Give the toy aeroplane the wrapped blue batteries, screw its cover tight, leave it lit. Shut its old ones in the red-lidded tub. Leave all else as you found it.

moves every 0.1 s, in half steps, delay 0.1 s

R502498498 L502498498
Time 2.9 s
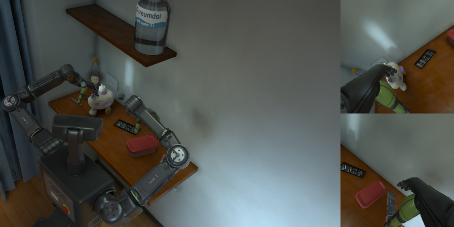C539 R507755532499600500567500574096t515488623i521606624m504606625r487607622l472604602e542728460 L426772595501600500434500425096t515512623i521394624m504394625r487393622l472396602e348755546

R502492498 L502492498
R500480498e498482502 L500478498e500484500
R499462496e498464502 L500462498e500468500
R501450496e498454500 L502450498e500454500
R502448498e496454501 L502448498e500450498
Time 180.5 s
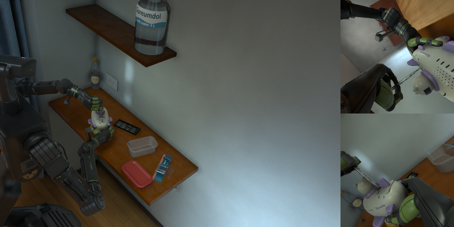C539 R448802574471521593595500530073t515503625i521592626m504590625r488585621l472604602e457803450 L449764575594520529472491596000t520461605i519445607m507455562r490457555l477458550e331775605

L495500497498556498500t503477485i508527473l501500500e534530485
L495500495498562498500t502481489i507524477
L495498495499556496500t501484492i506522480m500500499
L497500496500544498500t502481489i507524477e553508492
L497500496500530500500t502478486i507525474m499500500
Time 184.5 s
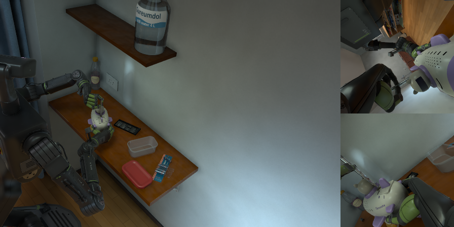C539 R448802574471521593595500530073t515503625i521592626m504590625r488585621l472604602e457803450 L448765574594519472530492595000t518464607i519446607m506455562r490457556l478458550e343780602

L497498496
L497498496500502500500
hold
hold
L500494498500482502500
L499490496500470502500
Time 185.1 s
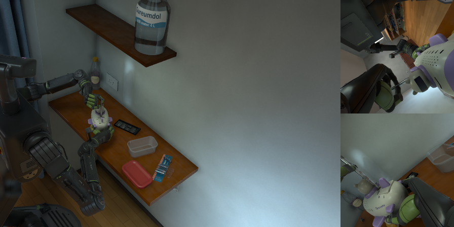C539 R448802574471521593595500530073t515503625i521592626m504590625r488585621l472604602e457803450 L448765574593519468534492594000t518464607i519446607m506455562r490457556l478458550e345779603

L497494496500490500500t501485493i504516487
L498500498500516500500t501487493i504515488
L500504500500522500500t501487494
L500502500500514498500
L498500498500506498500
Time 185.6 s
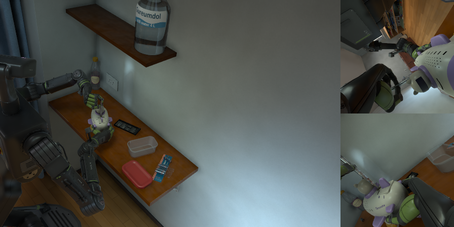C539 R448802574471521593595500530073t515503625i521592626m504590625r488585621l472604602e457803450 L448765574593520470532492594000t518463606i519446607m506455562r490457556l478458550e345779603

hold
hold
hold
L499506496500500502500
L499514496500496502500
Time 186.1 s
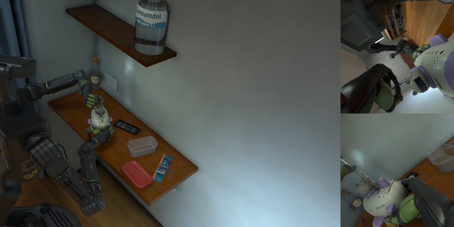C539 R448802574471521593595500530073t515503625i521592626m504590625r488585621l472604602e457803450 L448765574593519467535492594000t518463606i519446607m506455562r490457556l478458550e345779602

L499510496500480502500
L500508498500462502500t502484492i504517486e450504502
L502506498500452502500t503481489i505520482
L502506500502448502500t504478487i506522480
L502506500502448502500t505476485i507524477
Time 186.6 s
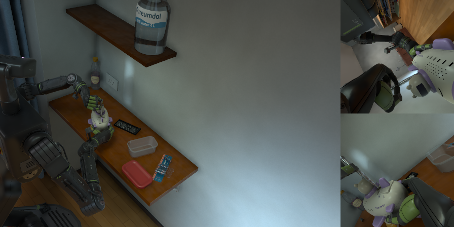C539 R448802574471521593595500530073t515503625i521593626m504590625r488585621l472604602e457803450 L449766574598520495507492599000t517462605i519446607m506455562r490457556l478458550e337780603

Rt504554487i499462495m502480497 L502506498500450502500t505474483i507526474
L501506496500454502500t506473481i508527472e488504498
L501504496500456500500e509536476
L501504496500454500500e528564457
L502504498502452500500
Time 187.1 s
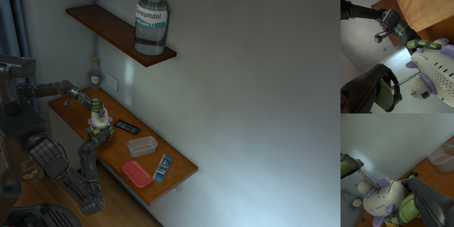C539 R448802574471521593595500530073t516503625i521592626m504590625r488585621l472604602e457803450 L449766575591520536465492593000t517461605i519445607m506455562r490457556l478458550e332781602

L502504498500450500500
L502504500500448502500e566568429
L502504500500448502500
L500502498500448500500
L500502498500448500500
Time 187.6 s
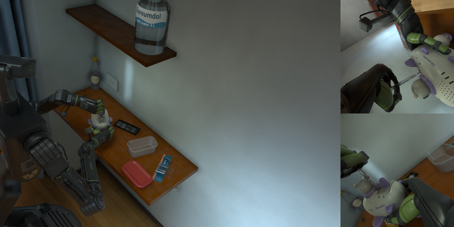C539 R448803574471521593595500530073t516503625i521592626m504590625r488585621l472604602e457803450 L449765577566520572427492568000t517461605i519445607m506455562r490457556l478458550e348797586

L500502498500448502500e569512451
L498502500500448502500e567492474
L498500500502448500500
L498500500502448500500
L498500500502450500500
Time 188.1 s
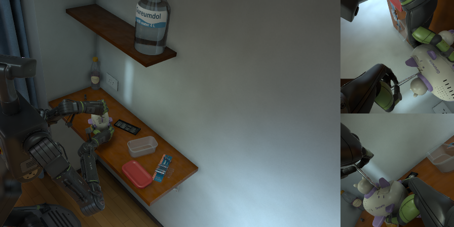C539 R448803574471521593595500530073t516503625i521592626m504590625r488585621l472604602e457803450 L448765578526520594404492528000t517461605i519445607m506455562r490457556l478458550e366800574

L498490498500464500500
L498476498
L496476501500524500500t504476484i507526474
L494490501500564500500t503480488i506524478m500500499r499499499l500500499e429506563
L492500501500582498500t503484492i506521482m500499498r499499498l500499499e390502587
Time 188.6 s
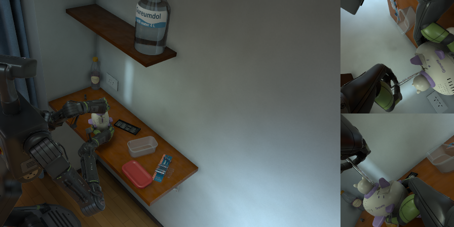C539 R448802574471520593595500530073t516503625i521592626m505590625r488585621l472604602e457803450 L448762578520520596403492522000t518461605i519445607m506455562r490457556l478458550e375798569

L492500501500584498500t503485492i505520482m500500499
L494500499498580498500t504481489i506523479r500499500
L495500497498574498500t504477486i507524476m500501501r500500501l500501501e393456579
L495498497498568498500t505474482i508527472
L496496499498562498500t505473481m500500501
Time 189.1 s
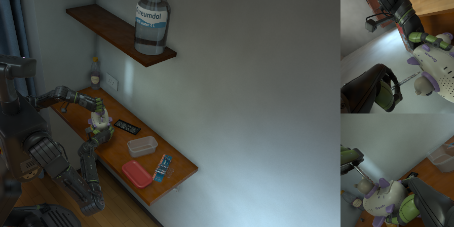C539 R448802574471521593595500530073t515503625i521592626m505590625r488585621l472604602e457803450 L449763576579520559442491581000t518461605i519445607m506455561r490456555l477458550e345793592

L494496501498554498500l501500501e442428555
L494498503498548498500t504474482i508527471e463444536
L496498503498546500500e488474516
L496498503498554500500e519510493
L496500499498564498500t504477485i507526474
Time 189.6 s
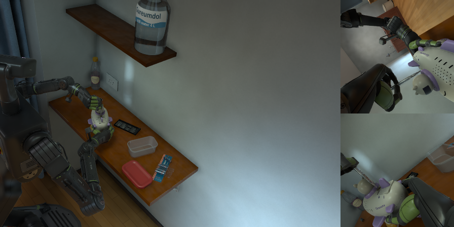C539 R448802574471521593595500530073t515503625i521592626m505590625r488585621l472604602e457803450 L449764575596521516485492599000t518460605i519444607m506455562r490456556l478458551e332778604

L495498495497566496500t504480487i507525476e561516489
L495498497499554496500t504477484i507527473
L497502496500538498500t505475482i508528471
L497504496500522500500t504477485i507526474
L497502496500512500500t503481488i506524477m500500499r500500499l500500499
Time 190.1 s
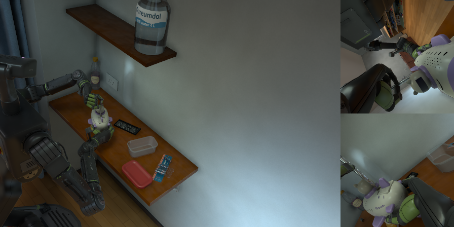C539 R448802574471521593595500530073t515503625i521592626m505590625r488585621l472604602e457803450 L448765574594519471531493595000t518461605i519444607m506455562r490456556l478458551e345781601

Rt505554486i498463495 L497500496t502485492i505522481m500499498r500499498l500499498
Lt502489495i505519484
Lt502491497i504516487r500500499
Lm500501501r500500501l501501501
hold
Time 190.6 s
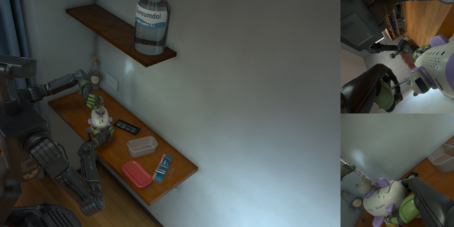C539 R448802574471521593595500530073t516503625i521592626m504590625r488585621l472604602e457803450 L448765573592519467535493594000t518463606i519445607m506454560r490456554l478457549e346781601

L500500498
L500510498500500502500t501489495m500500501r500501500
L500516498500494502500
L502512498500474502500t501488494
L502510498501458504500t503484492i505518484m500500501l500500501
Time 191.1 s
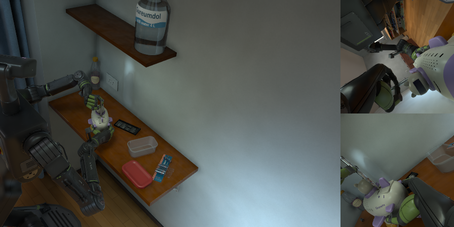C539 R448803574471521593595500530073t516503625i520592626m504590625r488585621l472604602e457803450 L448767573594520471531493595000t517463606i519445607m506455562r490457555l478458550e346782601

L500508498501450504500t504481489i505521481
L502508500500450502500t505478487i506523478
L502508500500450502500t506475484i507525475
L502508498502450502500t506473482i508526472e473504496
L501506496502450502500i508527471e492520485
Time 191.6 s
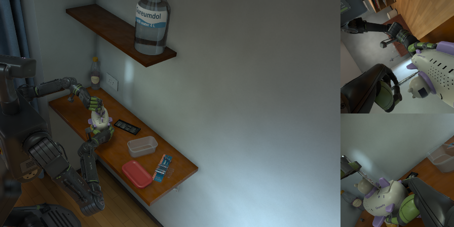C539 R448802574471521593595500530073t516503625i520592626m504590625r488585621l472604602e457803450 L449766575597521515486493599000t517462605i519445607m506455563r490457555l478458551e334783601

L501506494500450502500
L501506496500450500500
L502506498500450500500e547568438
L502506498500448502500
L502504500500448502500
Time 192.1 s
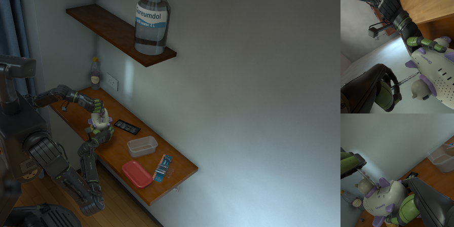C539 R448802574471521593595500530073t516503625i520593626m504590625r488585621l472604602e457803450 L449766576581521555445493583000t516461605i519444607m506455563r490457555l478458551e339793592

L502504500500448500500e565546421
L500504500502448500500
L498504498502448502500e564514452
L498502500500448502500e564490480
L500502502500448500500e564486480
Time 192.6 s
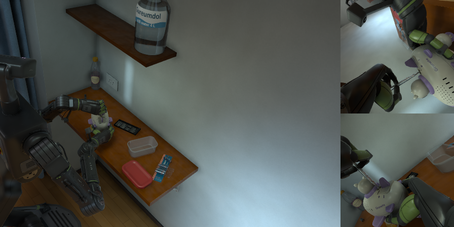C539 R448802574471521593595500530073t516503625i520592626m504590625r488585621l472604602e457803450 L449765577547521586413493549000t516460605i519444607m506455563r490457555l478458551e357803575

L500502502502448500500
L498502500502450502500
L498496498500456500500
L498484498500474500500
L496474501500502500500e516478526
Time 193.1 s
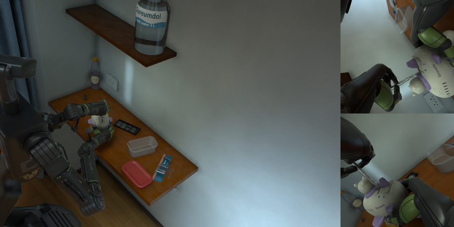C539 R448802574471521593595500530073t516503625i520592626m504590625r488585621l472604602e457803450 L448765578508521597401493509000t517460605i519444607m506455563r490457555l478458551e374800567

L494482503500542500500t506477485i508527473e460486571
L492494503500574498500t505481489i507525477m500500499r500499500l500500499e406498587
Rt504554487i500463495m501480496 L492500501498584498500t505478486i507526474e378494591
L494500499498584498500t505475483i508527471l501500500
L495498497498578498500
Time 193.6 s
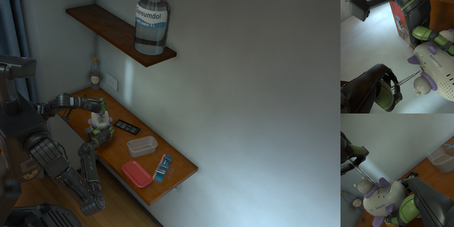C539 R448802574471521593595500530073t516503625i521592626m504590625r488585621l472604602e457803450 L449763578554521581418493557000t518461605i519445607m506455562r490456555l477458550e360797582

L493498497498570498500m500500501e396444574
L496498499498564498500
L496496501498556498500
L496496501498548498500
L496496501498544498500e472454527
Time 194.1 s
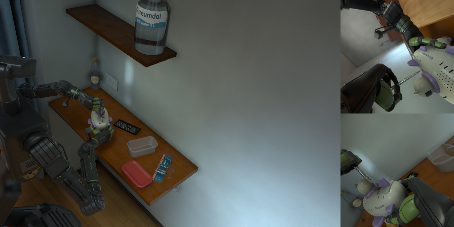C539 R448802574471521593595500530073t516503625i522592626m505590625r488585621l472604602e457803450 L449764575590522537463493593000t518461605i519444607m506455563r490456555l478458551e335781602

L496498503500544498500e495490505
L498500500500552498500t505477485i508527472e523522489
L495500497498562498500t504479488i507525475m500500499
L495498497497562496500t504478487i507526474
L495498497497550496500t505475484i508527471
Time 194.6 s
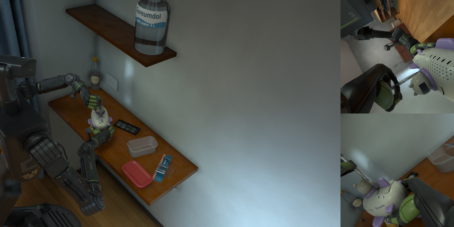C539 R448803574471521593595500530073t516503625i522592626m505590625r488585621l472604602e457803450 L449765575597521492510493599000t518461605i519445607m506455562r490456555l478458551e336779603

L497500496500536498500
L497502496500522500500t505477486i508526473
L497502496500512500500t504481490i507524477m500500499r499500499l500499499
Lt503485493i506522481m500499498r499499498l500499498
Lt503489496i505519484
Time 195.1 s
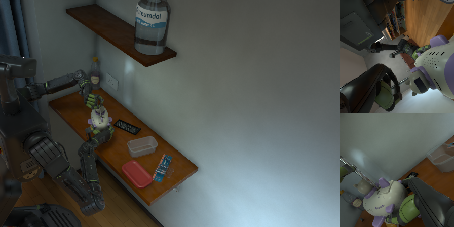C539 R448802574471521593595500530073t516503625i522592626m505590625r488585621l472604602e457803450 L448766574593520468534494594000t518461605i519445607m506455561r490456555l478458550e345779602

Lt502492497i504517486m500499500r500500499l500501500
Lt502491497i504516486m500501501r500500501
L500496498500496502500
L500494500500478502500t502488495i504515487m500501502r500500501l501500501
L500492500500472502500
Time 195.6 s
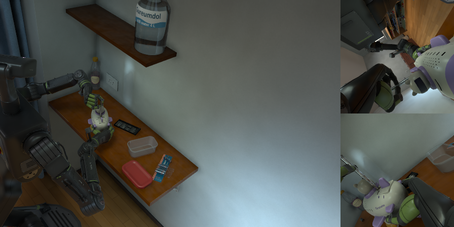C539 R448803574471521593595500530073t516503625i522592626m505590625r488585621l472604602e457803450 L448765574593521471531494595000t518464607i519446607m506455561r490456555l477458550e345779603

L498496500500494500500
L498502500500516500500
L500502498500520498500
L500502498500512498500
L499500496500506500500
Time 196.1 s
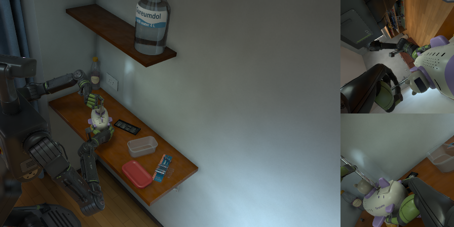C539 R448803574471521593595500530073t516503625i522592626m505590625r488585621l472604602e457803450 L448766574593520470532494595000t518463607i519446607m506455563r490456555l478458550e344779602

L497498496
hold
hold
hold
L502494500502482500500
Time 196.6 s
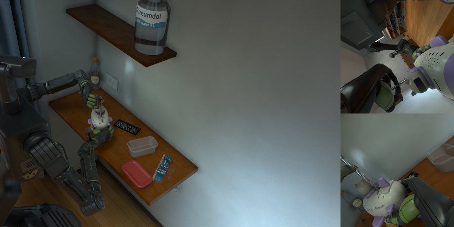C539 R448802574471521593595500530073t516503625i522592626m505590625r488585621l472604602e457803450 L448766574593521468533494594000t518464607i519446607m506455563r490456555l478458550e345779602

L504490499502468500500
L500492498502488500500t502486493i504516486
L498500498500514498500t502488494i504515487e516494502
L500502498500520498500t502488495
L500502498500514500500
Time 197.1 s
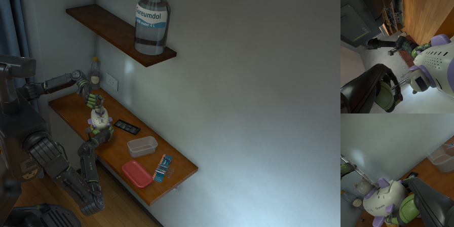C539 R448802574471521593595500530073t516503625i522592626m505590625r488585621l472604602e457803450 L449765574594520474528493596000t518463606i519446607m506455563r490456555l478458550e343779603

hold
L497498496500502500500
hold
hold
hold
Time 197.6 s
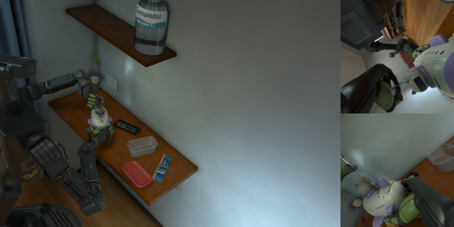C539 R448802574471521593595500530073t516503625i522592626m505590625r488585621l472604602e457803450 L448765574593520470532493594000t518463607i519446607m506455563r490456555l478458550e345779603

L500508498
L500516498502498500500
L500512498502480500500
L500510498502460502500t503484492i504517485
L500508498502452502500t504481489i505520482
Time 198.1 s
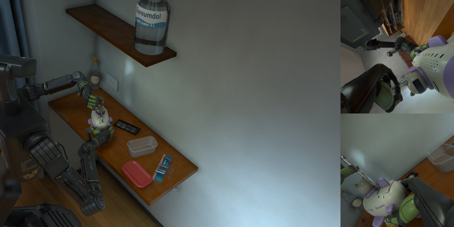C539 R448803574471521593595500530073t516503625i522592626m505590625r488585621l472604602e457803450 L449767574596520479523492597000t517463606i519446607m506455563r490456555l478458550e343780602

L500506498500450502500t504478487i506522480
L500506500500450502500t505475484i507524476
L500506500500450502500t505473482i507525474
L499506496502452502500t506473481i508526472
L499506494502456500500t505473482
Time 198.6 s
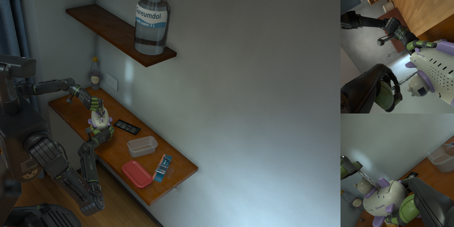C539 R448803574471521593595500530073t516503625i522592626m505590625r488585621l472604602e457803450 L449766576595521523478492597000t518462605i519445607m506455563r490456555l478458550e331778603

L499506494500456500500i508527472
L500506498500452502500
L500504500500448502500e557578435
L500504500500448500500
L500504498500448500500
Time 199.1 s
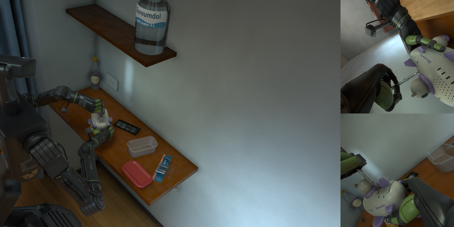C539 R448803574471521593595500530073t516503625i522592626m505590625r488585621l472604602e457803450 L449766577577520561440492579000t517460605i519444607m506455563r490456555l478458550e340791594

L498504498500448502500
L498504498500448502500
L498504498502448502500
L498502498502448502500e569502459
L498502498500448500500
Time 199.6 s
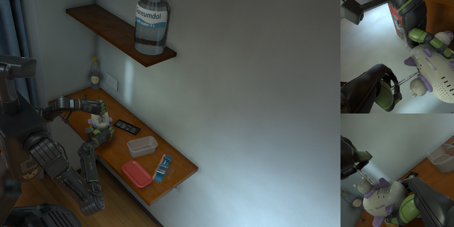C539 R448803574471521593595500530073t516503625i522592626m505590625r488585621l472604602e457803450 L448765578541520589410492544000t517460605i519444607m506455563r490456555l478458550e359801576

L498502500500448500500
L496502501502450502500
L496490499502464502500
L496476499e533478503
L496476503500522498500t505476483i508528471e487480550
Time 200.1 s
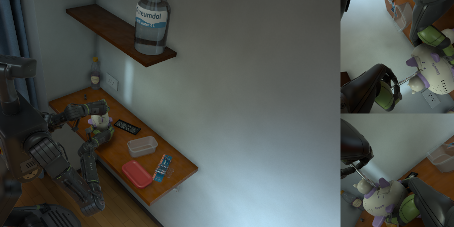C539 R448803574471520593595500530073t516503625i522592626m505590625r488585621l472604602e457803450 L447764579505521598401492506000t517460605i519444607m506455563r490456555l478458550e375799567

L497490505500562498500t505479487i507526475m500500499e427494582
L494498503500584500500t505480488i507525476
L494500501498588498500t505477485i508527473
L496498499498584498500t505475483i508528471
L495498497498574498500m500500501
